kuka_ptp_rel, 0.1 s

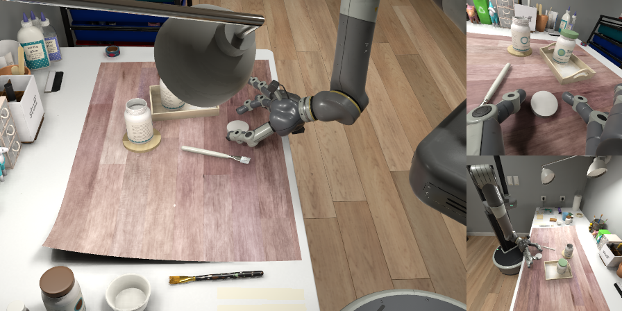R joints 18 66 5 119 -14 -78 96, 651 19 772, 83 36 -43, 46 -88 14, 69, tips 0 -47 176, 30 125 157, 0 45 178, -30 121 160. Torso joints 779. Camera -70 826 1607, 51 -55 -66, -73 -68 0

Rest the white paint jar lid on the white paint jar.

PTP_REL {A1 -1.85, A2 -2.20, A3 -0.12, A4 0.86, A5 2.07, A6 4.95, A7 -0.30}
GRIP(69.9)
